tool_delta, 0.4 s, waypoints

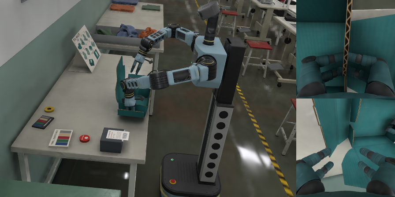R -25 860 1922, -33 92 -19, -2 -21 -98, 60, tips 19 -38 120, 19 38 120, -19 37 120, -19 -37 120. L -13 1025 1625, 19 98 -1, -8 0 -100, 0, tips 18 5 105, 19 -7 105, -19 -6 107, -19 7 107. Base. Camera 1807, 4 48 87, 100 -8 0

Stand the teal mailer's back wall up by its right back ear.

R539413497454529513501t500500500i500501500m500501500r500499500 L499502512500502500501t500492495i500514489m500514487r500485487 B500500500
